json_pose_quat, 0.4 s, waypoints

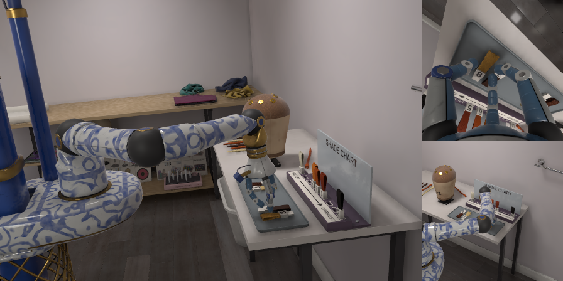R 582 -167 51, 9 -6 -99, 1 100 -6, 25, tips 0 -38 147, 11 6 147, -10 6 146. Camera 229 -1185 578, 19 94 -29, 97 -22 -8
{"arm": {"position": [0.582, -0.167, 0.051], "rotation": [0.047, 0.005, 0.998, -0.030], "gripper": 0.025, "thumb": [0.000, -0.038, 0.147], "index": [0.011, 0.006, 0.147], "middle": [-0.010, 0.006, 0.146]}}

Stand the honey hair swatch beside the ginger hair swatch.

{"arm": {"position": [0.582, -0.164, 0.043], "rotation": [0.022, 0.063, 0.997, -0.028]}}
